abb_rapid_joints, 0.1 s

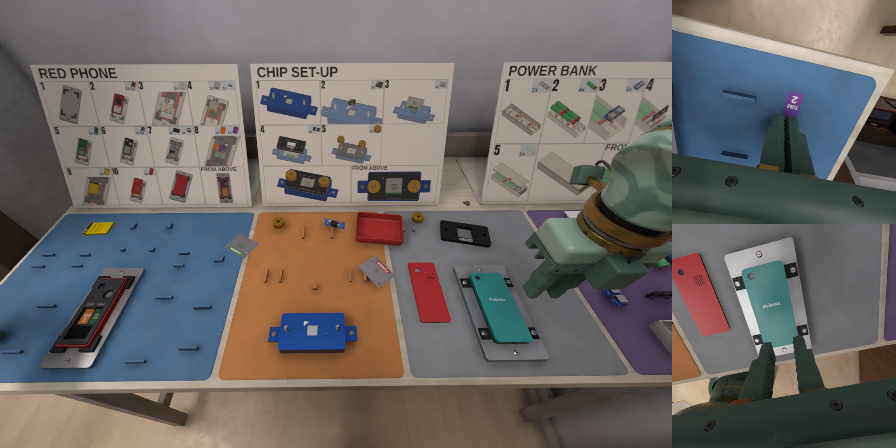R joints 98 73 -81 136 -125 116 23, 361 -289 114, 0 0 -100, 2 -100 0, 21. L joints 88 104 -94 109 111 -83 29, 329 555 13, 6 0 -100, 0 100 0, 3. Torso joints 270. Base. Head 0 48. Camera 174 0 451, 67 0 -74, 0 -100 0
T_ROB_R: MoveAbsJ [98.0,73.2,-81.3,136.0,-124.8,116.1,23.3], vmax, fine, tool0;
T_ROB_R: g_MoveTo 20.9;
T_ROB_L: MoveAbsJ [87.8,103.9,-94.3,109.0,110.9,-82.9,29.3], vmax, fine, tool0;
T_ROB_L: g_MoveTo 2.9;
Set_torso [269.7];
Set_base [0.0,0.0,0.0];
Set_head [0.1,47.7];

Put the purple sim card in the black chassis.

T_ROB_R: MoveAbsJ [98.0,73.2,-81.2,136.1,-124.8,116.2,23.3], vmax, fine, tool0;
T_ROB_L: MoveAbsJ [87.7,104.3,-94.5,109.4,110.7,-82.6,29.0], vmax, fine, tool0;
T_ROB_L: g_MoveTo 6.5;
Set_base [0.0,-0.1,0.0];
